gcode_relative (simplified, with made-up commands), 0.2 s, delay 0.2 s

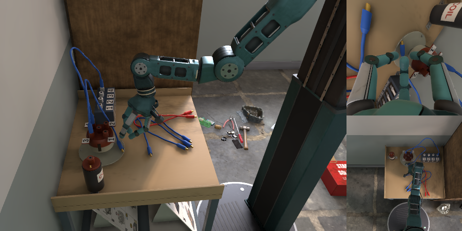R 578 -87 64, 55 15 -82, 83 -14 53, 24, tips 0 -23 153, 21 12 152, 12 -7 130. Base. Camera 659 632 705, -26 -74 -62, -96 29 5

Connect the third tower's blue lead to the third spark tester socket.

G91 G1 X4.5 Y-0.8 Z-7.0 A-0.4 B1.6 C0.0 S23.6
